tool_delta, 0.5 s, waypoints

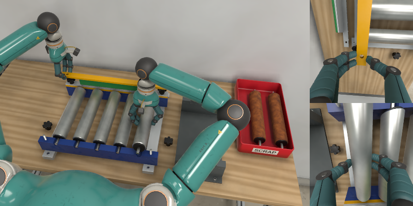R -28 825 651, -3 99 -11, -99 -1 16, 41, tips 0 -29 145, 12 29 146, -12 29 147. L -351 766 845, 1 100 4, -16 4 -99, 18, tips 0 18 145, 12 -17 147, -12 -17 146. Base. Camera 920, 1 74 67, 100 -1 0

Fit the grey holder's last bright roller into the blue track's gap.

R487500498500500500485t500531487i500474492m500473492 L500500500500500500485t500480491i500516494m500514494 B500500500
